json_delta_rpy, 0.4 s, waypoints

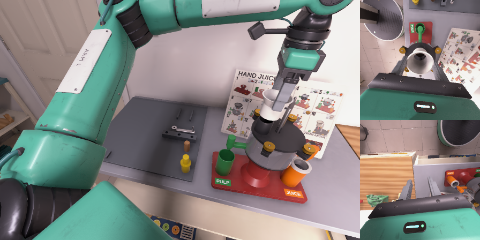R 546 -391 361, 0 0 -100, -50 87 0, 43. L 540 57 349, 0 0 -100, 97 26 0, 68. Base. Head 36 40. Camera 124 48 565, 62 45 -64, 59 -81 0

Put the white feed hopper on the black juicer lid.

{"right": {"position": {"x": -0.2, "y": 0.0, "z": 0.1}, "rotation": {"roll": -0.1, "pitch": 0.0, "yaw": 0.0}}, "left": {"position": {"x": 0.5, "y": 0.8, "z": -8.0}, "rotation": {"roll": -0.1, "pitch": 0.0, "yaw": 0.0}, "grip": 0.55}, "base": {"forward": 0.0, "left": 0.1, "turn_left": 0.0}, "head": {"pan": -0.1, "tilt": 0.0}}
